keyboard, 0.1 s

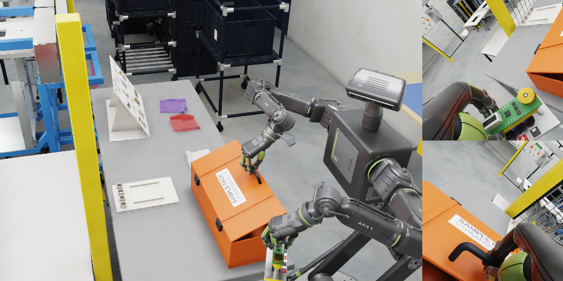R 179 1033 1368, -6 100 -2, -94 -7 -32, 0, tips 15 41 123, 22 51 126, 6 48 122, -10 43 56, -22 41 51. L 233 998 969, 0 100 0, 98 0 -18, 26, tips 16 -29 124, 24 -70 125, 5 -69 125, -10 -43 56, -22 -42 51. Base. Camera 1257, 2 55 83, 100 -3 0

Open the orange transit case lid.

R> a5 r6 s1 L> x15
